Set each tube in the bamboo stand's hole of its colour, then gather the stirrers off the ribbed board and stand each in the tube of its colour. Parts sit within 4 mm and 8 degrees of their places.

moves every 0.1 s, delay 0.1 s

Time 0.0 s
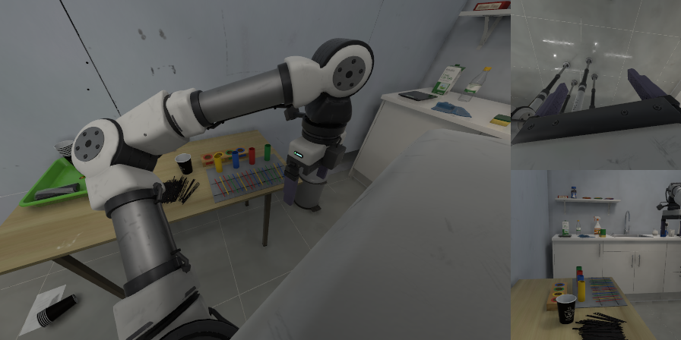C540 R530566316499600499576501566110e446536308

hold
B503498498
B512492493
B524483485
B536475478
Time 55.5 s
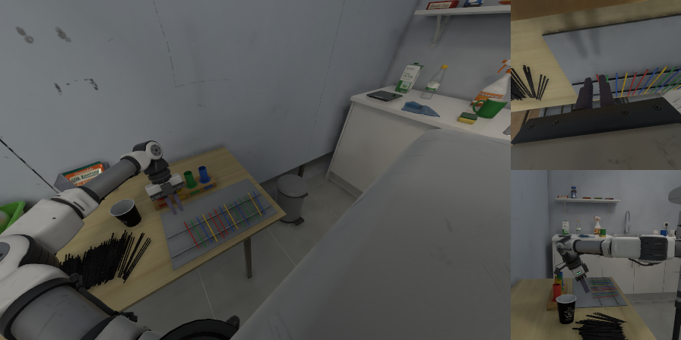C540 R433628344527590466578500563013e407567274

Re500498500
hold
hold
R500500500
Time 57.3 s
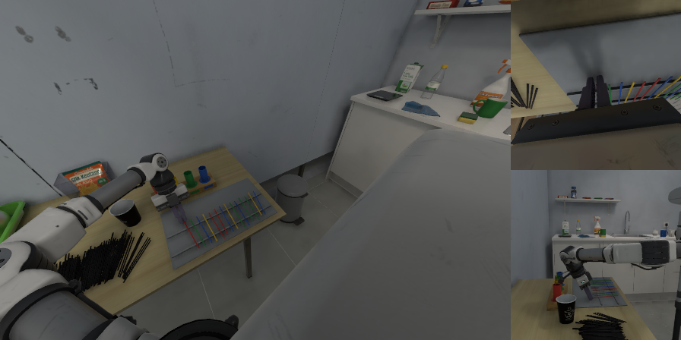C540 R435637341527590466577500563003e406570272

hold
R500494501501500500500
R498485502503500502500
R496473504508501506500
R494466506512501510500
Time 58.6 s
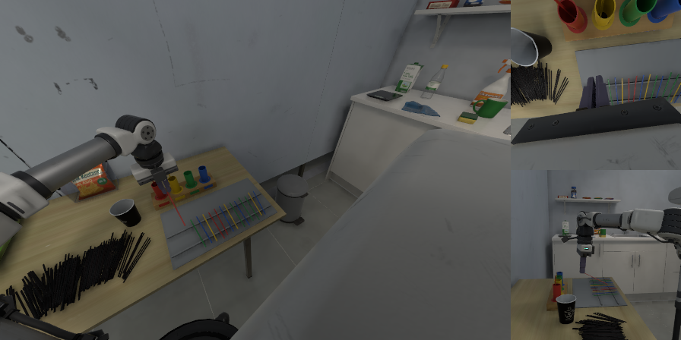C540 R426600350492599510578500563003e407545256

R485464514515501512500e498499489
R484467514515501512500
R485468514515500513500e501494489
R485469514516500512500e497505492
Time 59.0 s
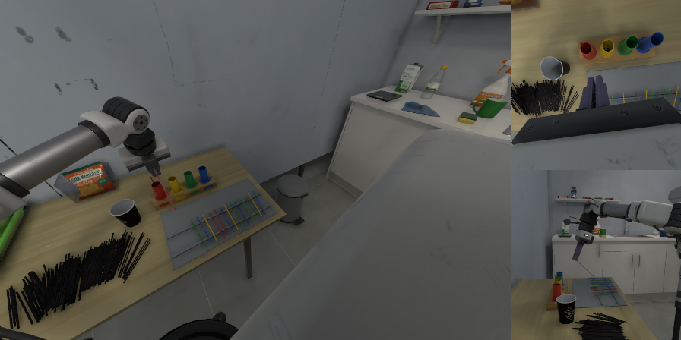C540 R419586356476592531579500562003e407544252

R485472514516500512500e496509493
R484475514515500512500
R485478513515500513500
R486480513515500512500
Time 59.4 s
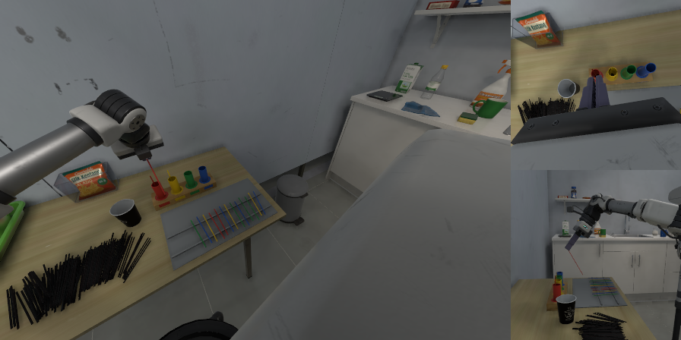C540 R413575362461578550578500562003e406545248

R487484512516500512500
R488488511515500512500
R489492510514501512500
R491495509513501511500
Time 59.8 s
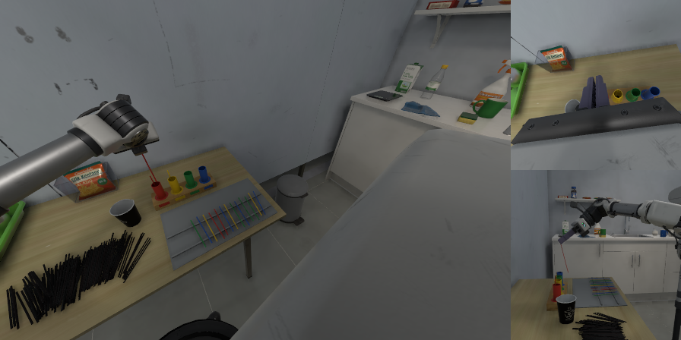C540 R408569367449557564579500562003e405547245

R494498506510500508500
R497499503506500505500
R499500501503500502500
hold
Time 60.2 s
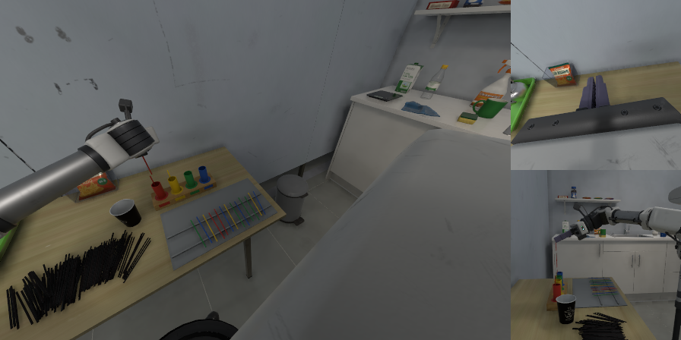C540 R406568369445543571579500561003e404550244

R500500500
hold
R500501500
R500508500
R500518501
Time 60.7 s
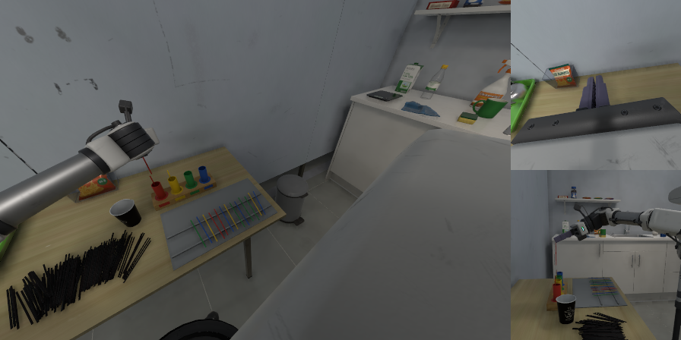C540 R405569369445543571579500562003e404550244

R499533501
R499546500e493528501
R499552500
R500551500
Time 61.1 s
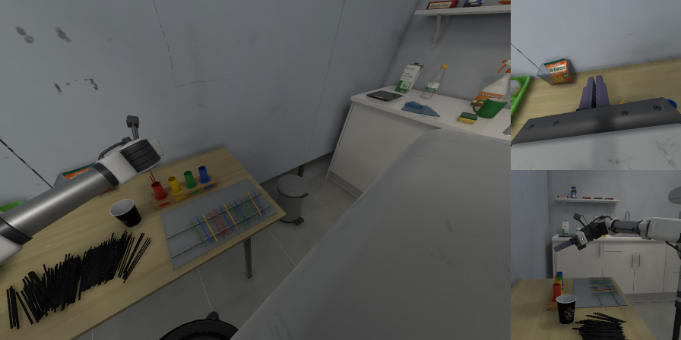C540 R405586369445543571579500561003e402560244

R500545500
R500537500
R500525500
R500515500
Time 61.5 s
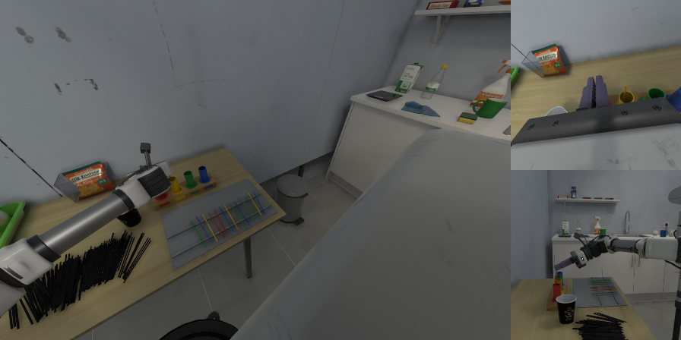C540 R406600369445543571579500561003e401569245

R500507500
hold
R499501500
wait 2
R500501500500500500510
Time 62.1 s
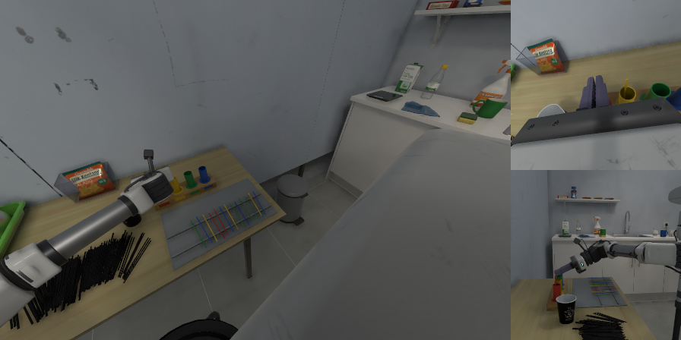C540 R405603369445543572579500561003e401570245

hold
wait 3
R500499500
hold
hold
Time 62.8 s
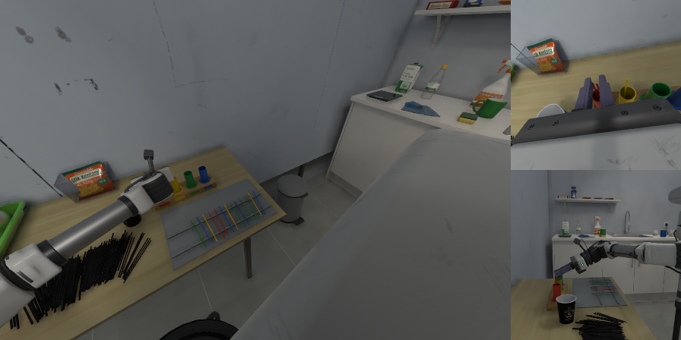C540 R405603369445543571579500561013e401570245

hold
R502499498497500498500
R505498495494500496500
R508497491491500493500
R512498488487500490500
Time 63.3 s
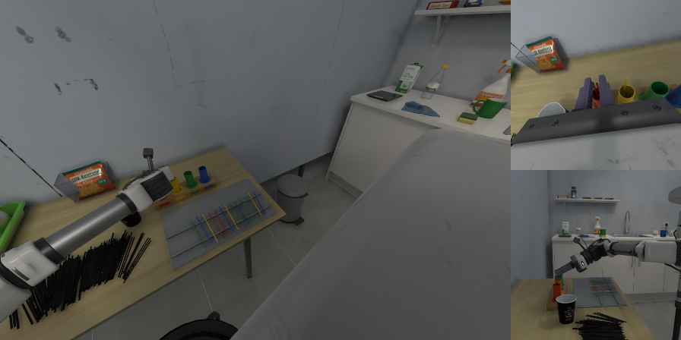C540 R407602368446549569579500561013e401566245

R514500487485500488500
R516502487485500488500
R515505487484500488500e502491507
R515507488484500488500e502493509
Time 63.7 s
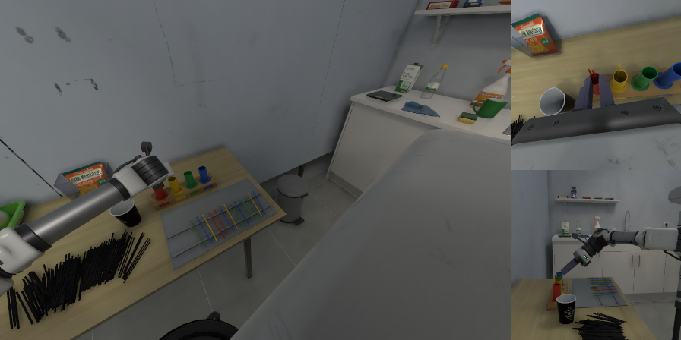C540 R412603362456570557579500561013e402558247

R516509489484500487500
R517510490485500487500
R517511490485500488500
R516513490484500488500
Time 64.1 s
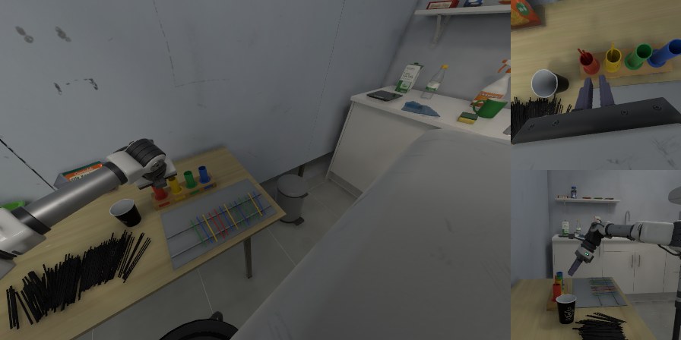C540 R419606358470587539579499561013e403557252

R515515491484500488500
R516515492484500488500
R516516492485500488500
R515516491485500488500
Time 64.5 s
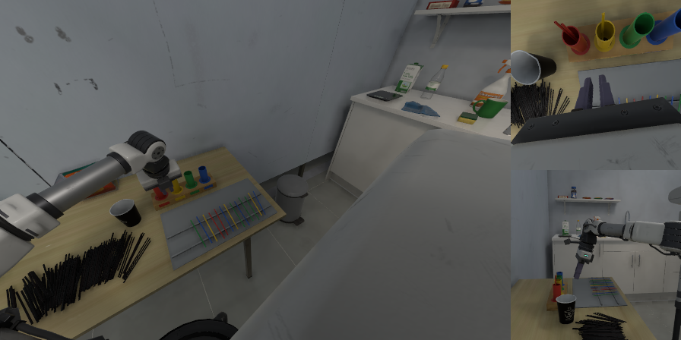C540 R426612354486597518579500561013e404558259

R515517491484500488500
R515517492484500488500
R514516493485500488500
R513516492485500488500
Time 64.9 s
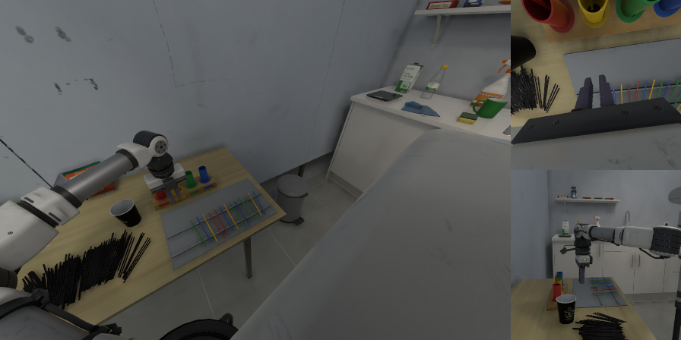C540 R432619350503600496579500561013e405563267

R512515492484500488500
R511515493484500488500
R509513493486500489500e505509516
R508511493488500490500e505502513
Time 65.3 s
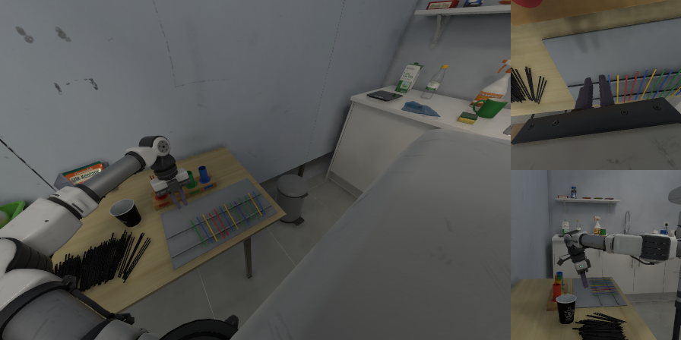C540 R437625347520594474579500561013e407568274

R505508495492500494500e504499510
R503507497
R502505498
R501503499
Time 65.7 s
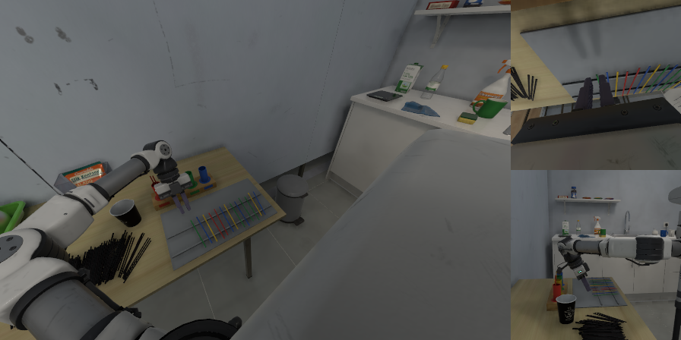C540 R439629345527590465579500561013e408569277

hold
hold
hold
R504509495
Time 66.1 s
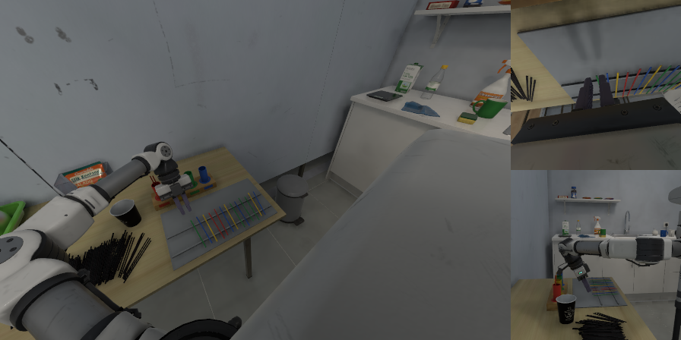C540 R439629345526590466579500561013e408569277

R507517491499500499500
R506520491
R504516495
R502511497
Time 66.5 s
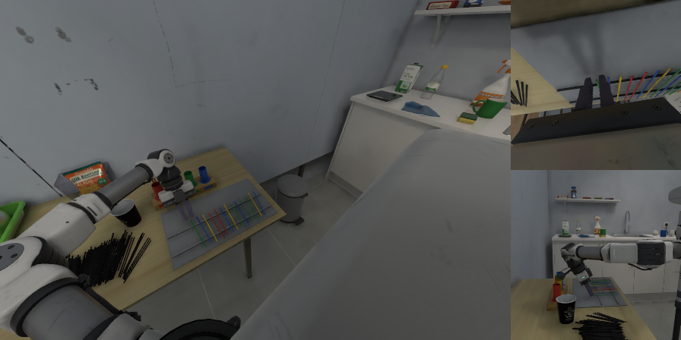C540 R441636342527589465579500561013e407573275

R501506499
hold
R500502500500500500487
hold
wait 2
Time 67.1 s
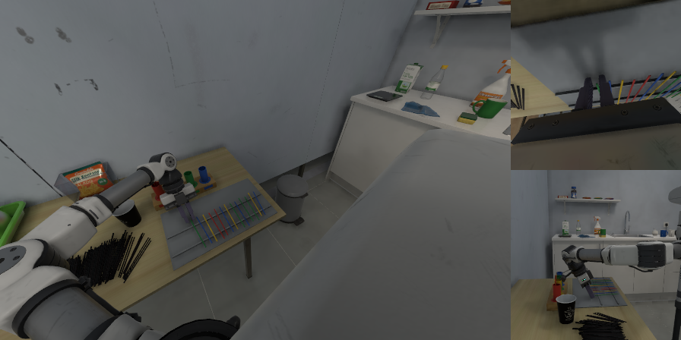C540 R441637342527589465579500561013e407573275

hold
hold
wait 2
R501494502502500501500
R500485504504500503500
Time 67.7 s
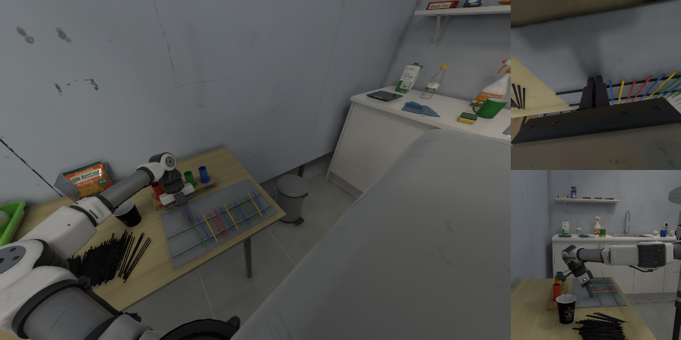C540 R442636342527590465579500561003e407573274

R498473507508500506500
R497466509512500509500
R496461512515500511500
R496459514515500512500
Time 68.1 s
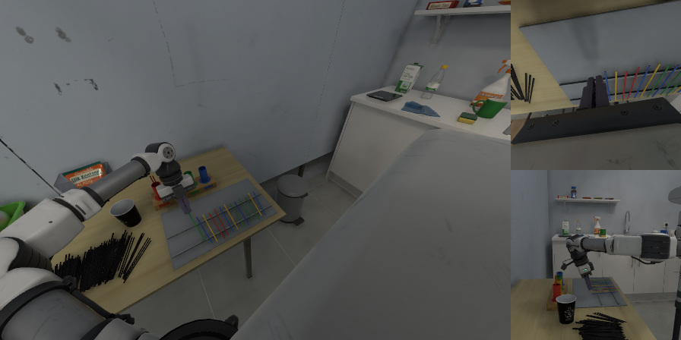C540 R440624346516597480579500561003e406563270

R495459516515500512500
R495460517515500512500
R495461518515500512500
R495461519515500512500
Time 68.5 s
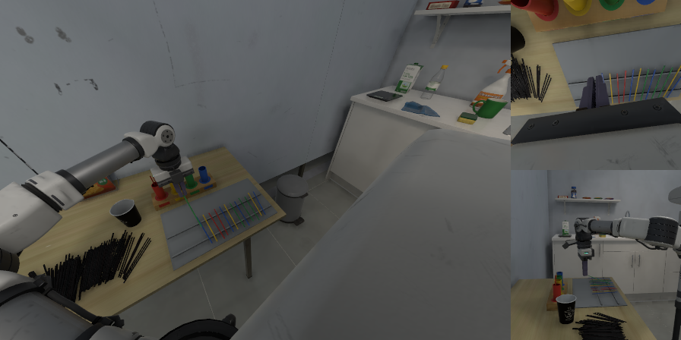C540 R438607353499600501579500561003e408552267

R494462520516500512500
R494463521516500512500e505484496
R495464522515500511500e503493500
R495466523515500512500e502496502
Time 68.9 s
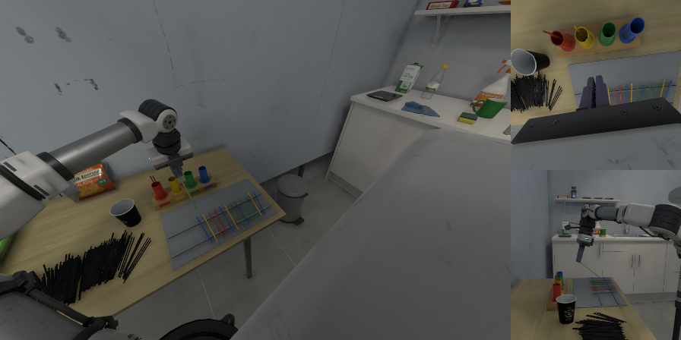C540 R436591361482596523579500561003e410545266

R494468522515500512500e500502504
R494470522516500512500e500502504
R494473522516500512500e502497502
R494475522515500512500e503493501
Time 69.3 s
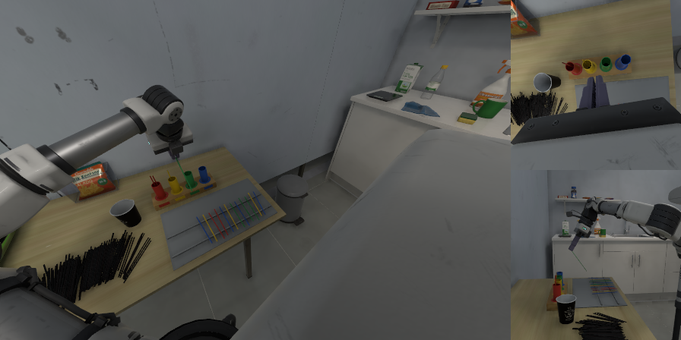C540 R433578372465582545579500561003e410545267

R495477521515500512500e501501504
R495480520516500512500e498509505
R495485519516500512500e498509504
R495487518515500512500e500503503
